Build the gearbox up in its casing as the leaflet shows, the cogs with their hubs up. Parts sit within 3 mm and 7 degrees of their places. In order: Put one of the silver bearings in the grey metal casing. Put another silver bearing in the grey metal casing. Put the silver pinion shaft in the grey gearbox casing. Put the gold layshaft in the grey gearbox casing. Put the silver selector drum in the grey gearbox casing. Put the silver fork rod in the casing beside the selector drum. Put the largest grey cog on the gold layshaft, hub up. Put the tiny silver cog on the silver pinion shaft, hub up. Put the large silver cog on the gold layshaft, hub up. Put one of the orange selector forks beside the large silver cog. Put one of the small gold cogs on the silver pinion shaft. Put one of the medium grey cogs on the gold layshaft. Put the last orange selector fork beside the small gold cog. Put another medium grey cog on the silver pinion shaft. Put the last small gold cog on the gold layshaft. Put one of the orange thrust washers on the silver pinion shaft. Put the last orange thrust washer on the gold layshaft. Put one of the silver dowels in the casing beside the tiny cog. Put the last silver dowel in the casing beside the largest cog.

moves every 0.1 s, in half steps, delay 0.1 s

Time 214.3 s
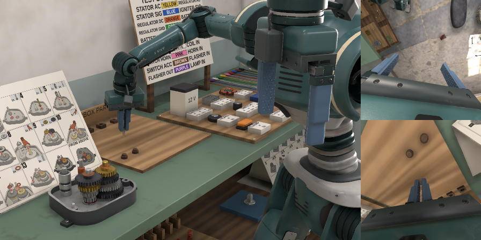C519 R462641628493598517410501457007e524563661 L542558407500600500534500406110e614517423

R513496392499496498500e446500468
R513496392498496501500e441500461
R515500393500496500500
R512496390500494500500
R513496392
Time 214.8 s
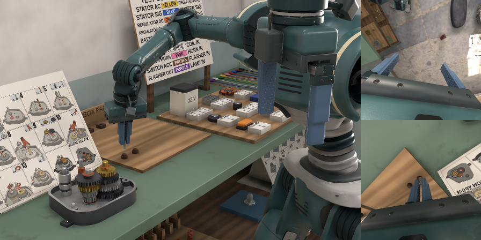C519 R465641599492598517412501453007e508564651 L542558407500600500534500406110e614517423

R515496391498496501500
R514496393498496501500
R513496392500496500500
R511498403500496500500
R509502421
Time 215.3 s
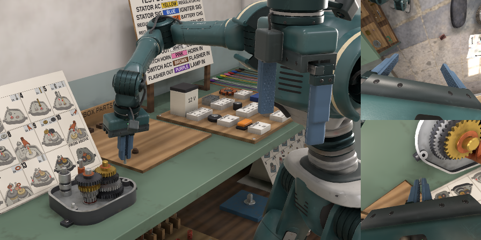C519 R468640569491598517413501450007e492566632 L542558407500600500534500406110e614517423

R507508448e478500455
R503514471499498498500e487504468
R501516487e495504487
R500514496e499504496
R499508498
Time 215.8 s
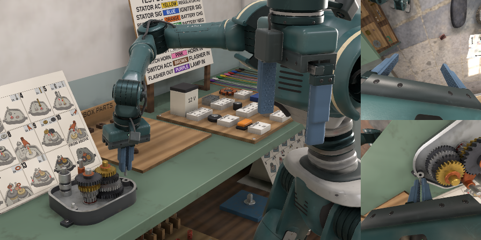C519 R470643559492598517414502449007e486568621 L542558407500600500534500406110e614516423

hold
R500502500
hold
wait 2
R500500500499500503500
R502504499
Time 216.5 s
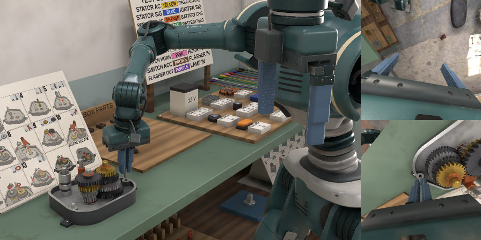C519 R470643559491598516414501449007e486568620 L542558407500600500534500406110e614516423

R502506499500500504500
R502506499500500504500
R502504499
R500504500
R500504500
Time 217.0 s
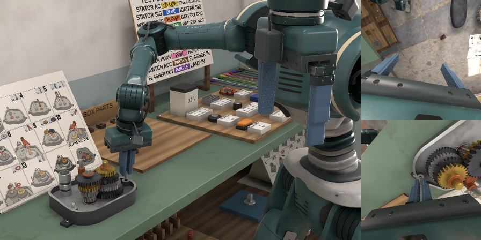C519 R470645559488598516414498448007e487569621 L542558407500600500534500406110e614516423

R500504500
R500504500
R500504500
R500506500
R500508500
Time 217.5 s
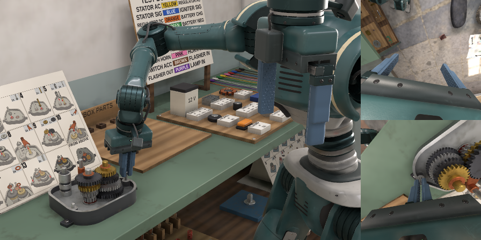C519 R470646559489598516414498448007e487569620 L542558407500600500534500406110e614516423

R500508500
R500508500
R500508500
R500508500
R500506500
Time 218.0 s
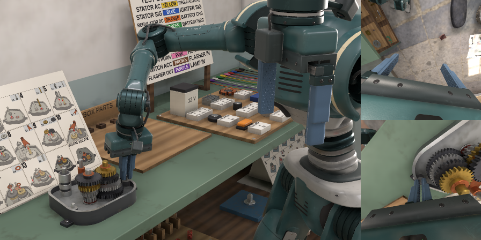C519 R470648559488598516414498448007e487571620 L542558407500600500534500406110e614516423

R500504500
hold
hold
R500500500500500500510
R500500500500500500509
hold
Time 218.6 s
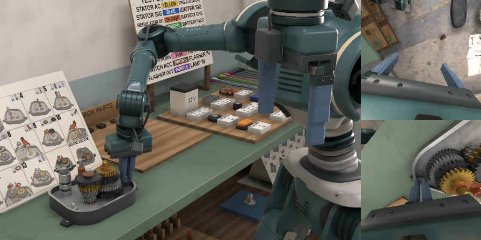C519 R470649559488598516414498448012e486571620 L542558407500600500534500406110e614516423

hold
R500492500
R500478500
R503462503
R507452506498500501500
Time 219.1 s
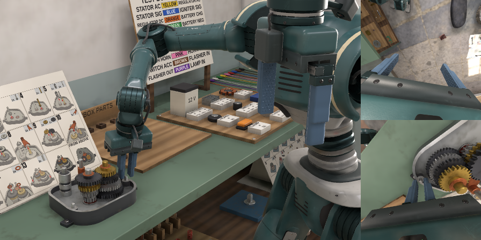C519 R470646559489598516414498449016e487570620 L542558407500600500534500406110e614516423

R518450512497500499500
R535456523494500496500
R550458534491500493500
R563454544490500491500
R568452546490500491540
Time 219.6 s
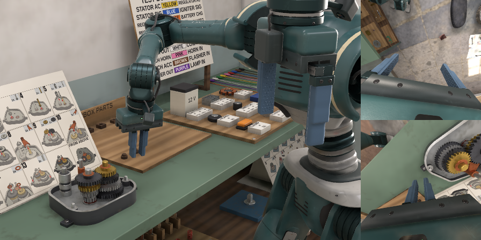C519 R479633565492599510414498449016e491565630 L542558406500600500534500406110e614517423

R567452544490500491540
R559458539492500490540
R544472530493500492534
R529488519496500495500
R518502512499500496500
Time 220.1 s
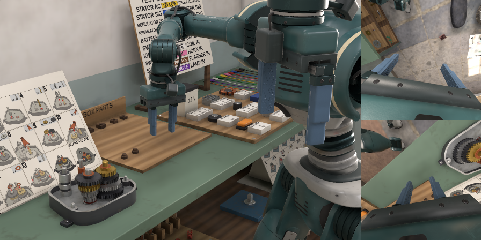C519 R494622574498600501414499449049e503562647 L542558407500600500534500406110e614517423

R509512507
R503514503
R500508500
hold
hold
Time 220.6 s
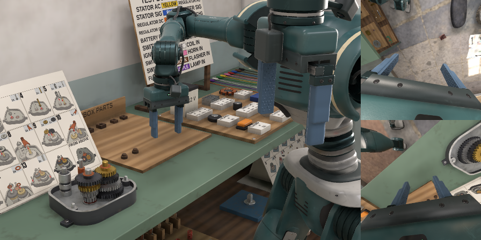C519 R496624576500600501414500449060e506562649 L542558407500600500534500406110e614517423

hold
hold
hold
hold
hold
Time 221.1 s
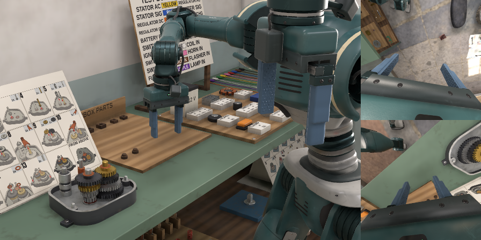C519 R496624576500600501414500449060e505562649 L542558407500600500534500406110e614516423

hold
hold
hold
hold
hold
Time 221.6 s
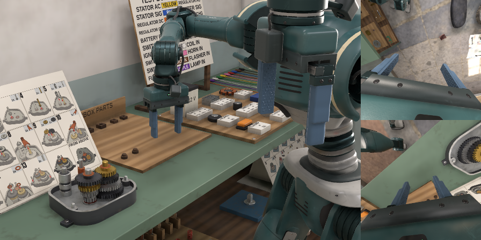C519 R496624576500600501414500449060e505562649 L542558407500600500534500406110e614516423

done
